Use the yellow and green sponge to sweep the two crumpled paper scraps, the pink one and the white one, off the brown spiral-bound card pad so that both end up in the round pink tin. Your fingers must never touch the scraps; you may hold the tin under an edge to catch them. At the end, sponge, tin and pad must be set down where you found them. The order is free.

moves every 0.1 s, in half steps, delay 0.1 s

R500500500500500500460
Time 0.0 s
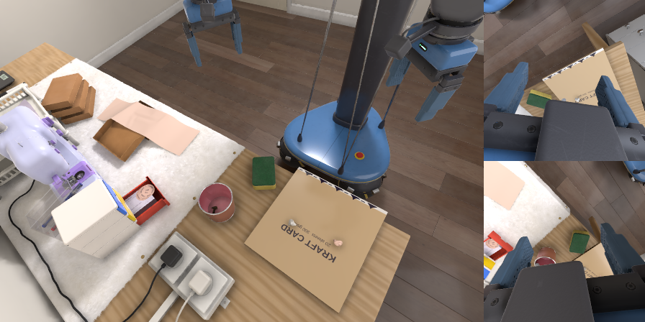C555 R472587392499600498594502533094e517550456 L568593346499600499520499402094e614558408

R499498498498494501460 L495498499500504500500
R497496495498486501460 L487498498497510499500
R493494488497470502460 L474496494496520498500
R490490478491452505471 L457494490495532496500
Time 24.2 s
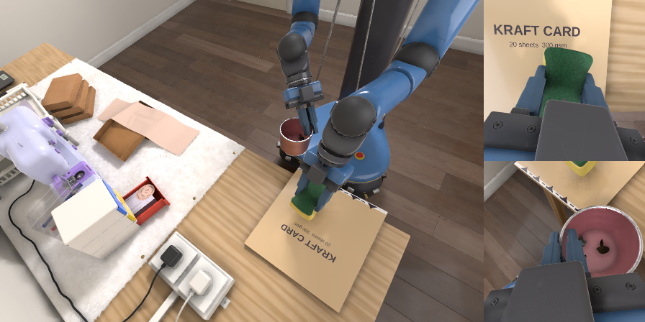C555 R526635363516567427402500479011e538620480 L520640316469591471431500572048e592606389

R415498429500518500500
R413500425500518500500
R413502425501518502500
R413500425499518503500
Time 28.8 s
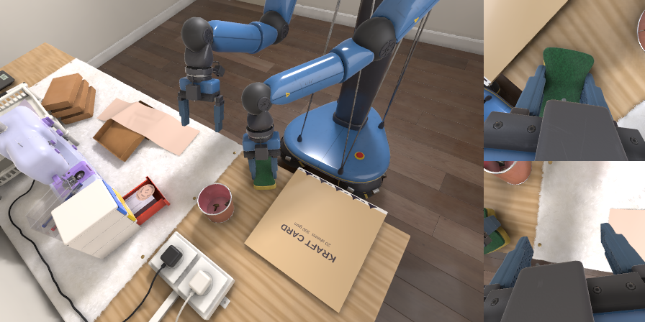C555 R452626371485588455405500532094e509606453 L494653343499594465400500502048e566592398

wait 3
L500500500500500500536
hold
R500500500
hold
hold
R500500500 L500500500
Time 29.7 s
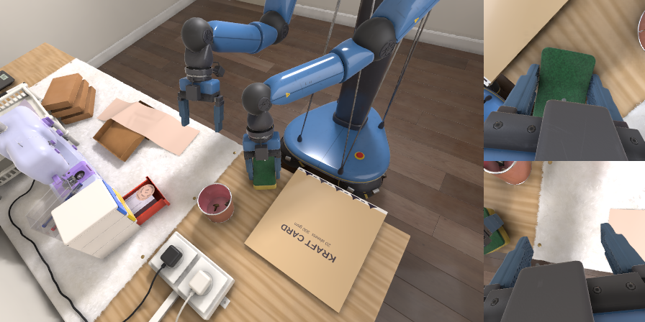C555 R452626371485588455405500532094e509606453 L494653343500594465400500502073e566592398

hold
hold
L500492500
L499482503
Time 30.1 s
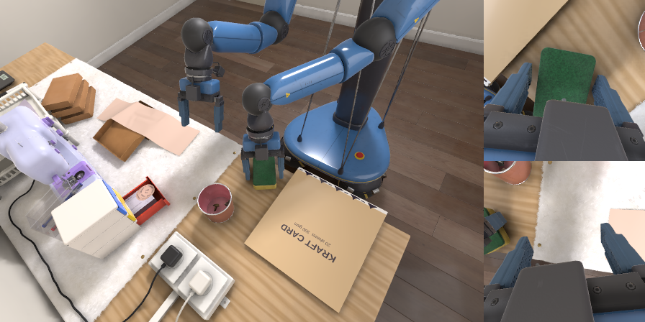C555 R452626370485588455405500532094e509606453 L494653343499594465400500502084e566592398

L503464505500502500510
L508444507
L524434502498508501500
L548436495496516500500
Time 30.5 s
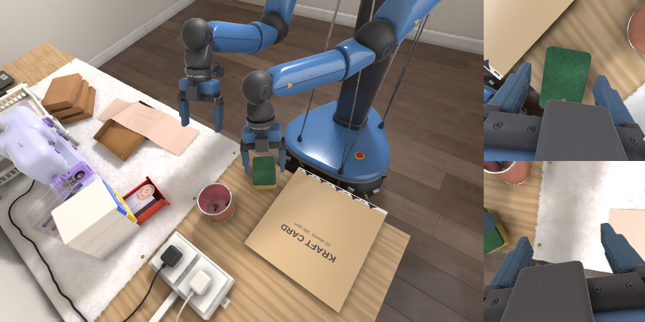C555 R452626370485588455405500532094e509606453 L495644344498593464400500504093e568593398

L571440491496520500500
R502498499500502500500 L585442488496524500500
L584450486495526499500
L572460489496522498500
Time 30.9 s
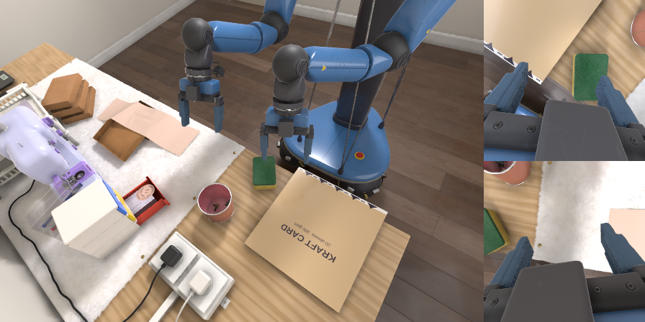C555 R452626370484588455406500533094e509606453 L510631342491592462402499520094e580603400

L551472492497514499500
L525486495497508499500
L509496499
hold
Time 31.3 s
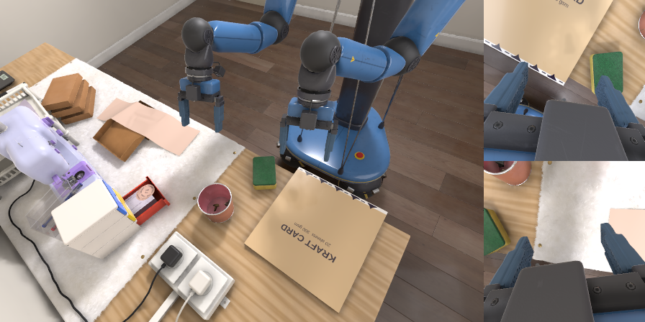C555 R452626370484588455406500533094e509606453 L519626341488591461405500530094e587608401

hold
hold
L500498500
hold
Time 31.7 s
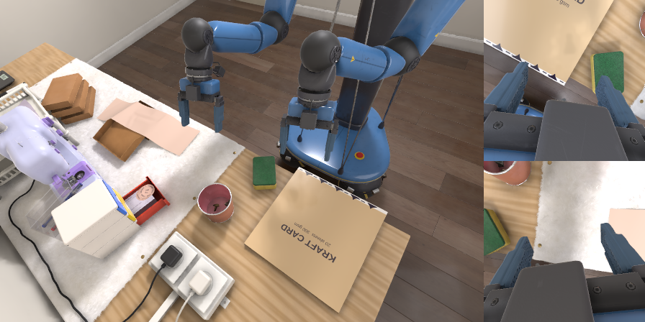C555 R452626370484588455406500533094e509606453 L520626341488591461405501530094e587608401

hold
hold
hold
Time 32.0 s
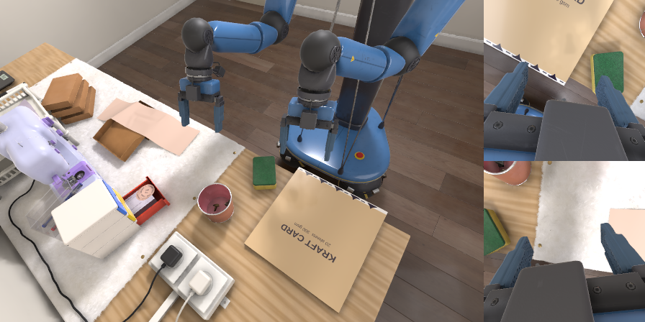C555 R452626370484588455406500533094e509606453 L520626341488591461405501530094e587608401

hold
hold
L500500500
done
